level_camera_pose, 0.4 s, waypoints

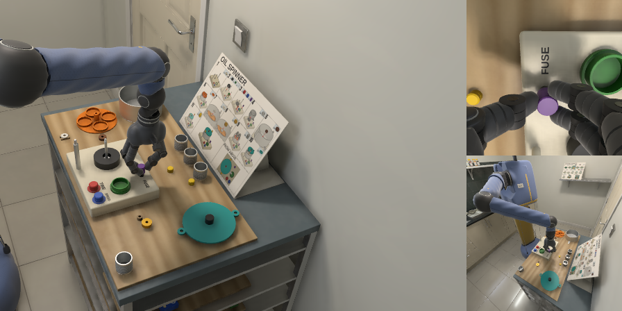R -159 1047 1124, -9 100 2, -90 -8 -43, 10, tips 0 -17 176, 15 13 177, -15 17 178. Base. Camera 1141, 7 65 75, 99 -11 0
R460762531491600502410492457010t500500500i500500500m500500500 B500500500

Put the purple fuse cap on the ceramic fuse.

R460762531495600508407493536000t500509497i500496499m500489496
